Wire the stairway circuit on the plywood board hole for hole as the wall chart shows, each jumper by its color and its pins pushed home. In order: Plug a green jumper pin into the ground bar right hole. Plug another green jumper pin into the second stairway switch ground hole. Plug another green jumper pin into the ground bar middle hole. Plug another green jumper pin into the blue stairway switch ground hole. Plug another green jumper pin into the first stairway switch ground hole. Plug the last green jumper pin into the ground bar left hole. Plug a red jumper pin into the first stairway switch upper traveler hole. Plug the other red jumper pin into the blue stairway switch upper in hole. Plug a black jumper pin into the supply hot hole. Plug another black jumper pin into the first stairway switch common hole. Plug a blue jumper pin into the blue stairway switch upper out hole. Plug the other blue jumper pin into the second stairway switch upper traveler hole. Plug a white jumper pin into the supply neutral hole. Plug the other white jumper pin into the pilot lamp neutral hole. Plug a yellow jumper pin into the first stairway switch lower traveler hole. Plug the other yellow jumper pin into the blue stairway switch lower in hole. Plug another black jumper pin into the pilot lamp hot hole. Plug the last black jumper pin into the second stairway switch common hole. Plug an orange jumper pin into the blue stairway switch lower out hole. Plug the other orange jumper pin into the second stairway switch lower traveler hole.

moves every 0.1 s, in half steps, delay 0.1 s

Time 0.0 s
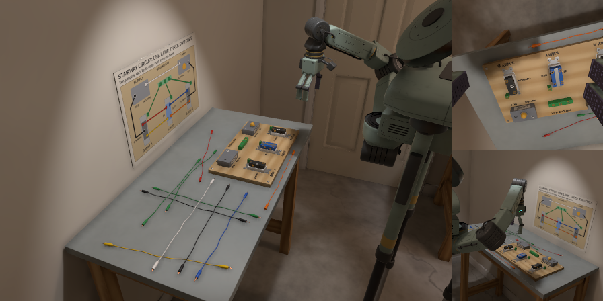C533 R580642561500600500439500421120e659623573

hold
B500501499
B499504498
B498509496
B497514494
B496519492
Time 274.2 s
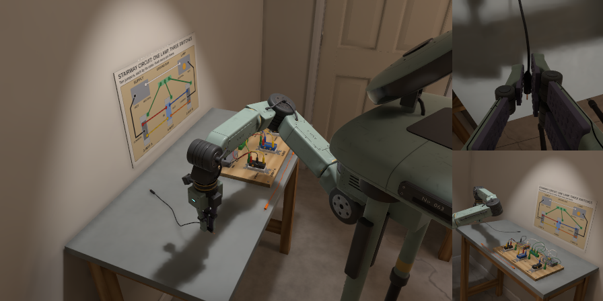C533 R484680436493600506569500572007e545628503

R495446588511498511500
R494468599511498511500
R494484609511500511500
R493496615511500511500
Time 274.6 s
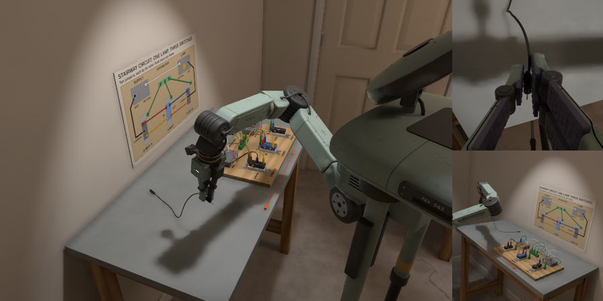C533 R483670455484598514568501573007e558627510

R493500615511498511500e563522532
R495500616514498512500e562526530
R495502616513500513500
R495502616513500513500
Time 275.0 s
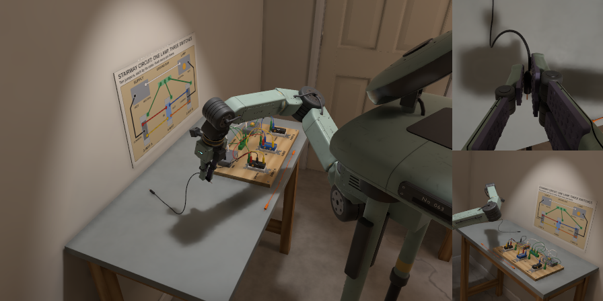C533 R482669480476595521568500574007e571632516

R494502619513498513500
R495500616513498513500
R493500615511498511500
R493500615511500511500
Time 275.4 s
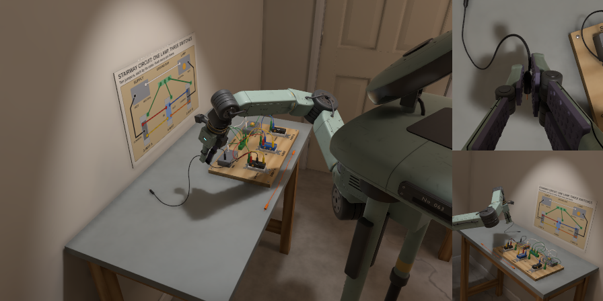C533 R481670504468590529567500574007e583637519

R493502617513500513500
R493502617511498514500
R496502618511498514500
R499500615513498513500
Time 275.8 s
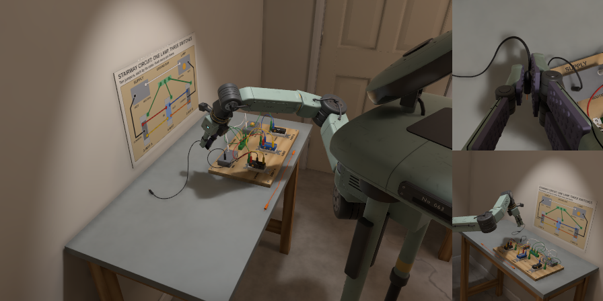C533 R479670529460585535566500575007e591643521

R502500613513498513500
R516500607511500514500
R532500605511500514500e544540504
R548498600511498514500
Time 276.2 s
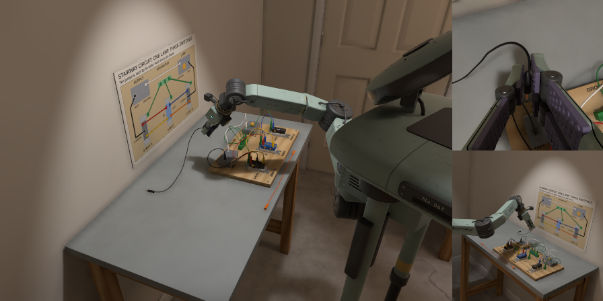C533 R482670552452578541565500576007e599650522

R559496591511498514500
R566496588513500513500
R571496587513500513500
R573498590510498513500
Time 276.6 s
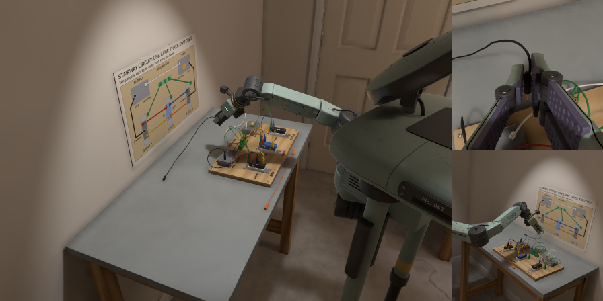C533 R494669572445570547565500576007e612657520

R574498592510498513500
R574498592511498514500
R571500587511500514500
R572506586510500513500
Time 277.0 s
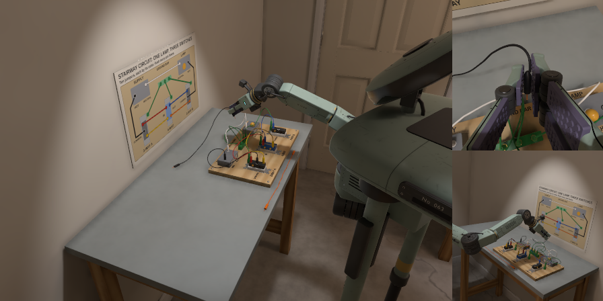C533 R510669591438560551563500577007e622666517

R573514583510500513500
R565526573511498511500
R555540561511498511500
R539552543507500509500
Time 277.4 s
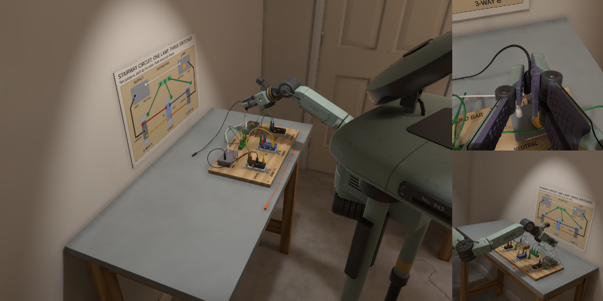C533 R525673607433551554562500578007e627675515

R527556527506500508500
R513548513
R505538503
R500526500
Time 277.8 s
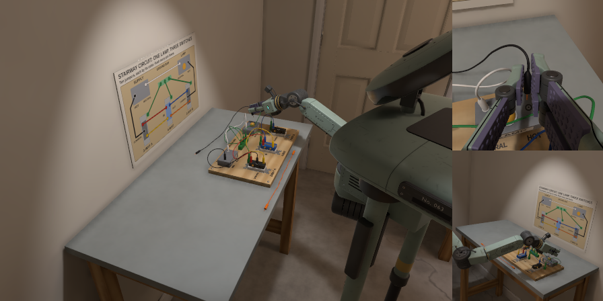C533 R530683612430546555562500578007e628684513

R500516500
R500508500
hold
hold
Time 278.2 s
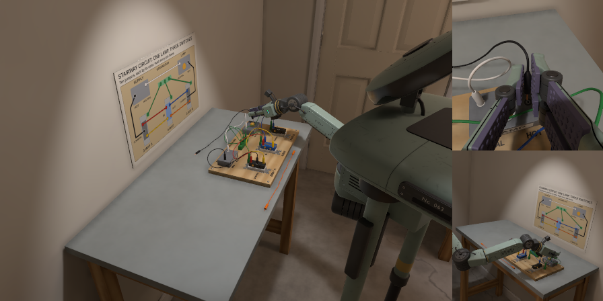C533 R530686612431546555562500578007e628685512

R503504500
R504508502
R501510502
R497510502
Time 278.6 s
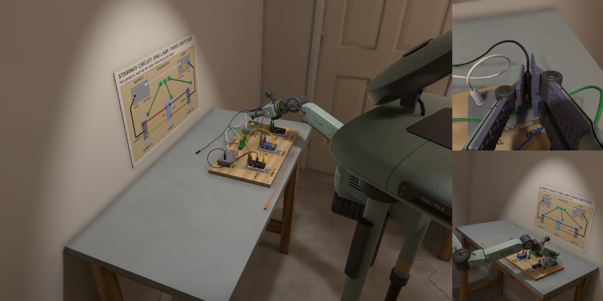C533 R530687613431546555562500578007e628686512

R495510504
R497510502
R498506501
R498506501
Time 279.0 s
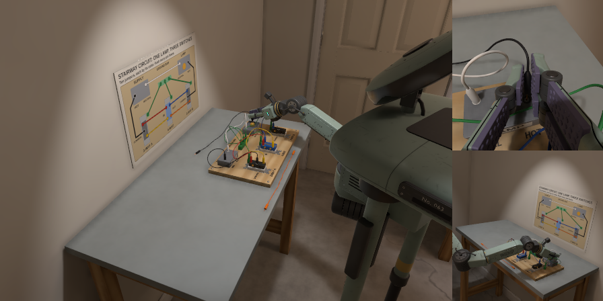C533 R529689613431546555562500578007e628686512

hold
hold
R502506499
R505504496
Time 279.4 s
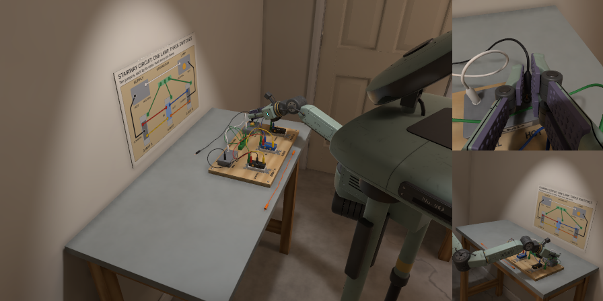C533 R529689613431546556562500578007e628686512

R506504495
R508504494
R509504493
R511504491
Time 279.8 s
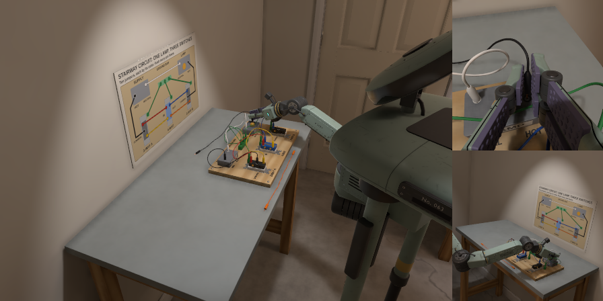C533 R530689612430545556562499578008e629687511

R509506493
R507508492
R505512493
R502516496
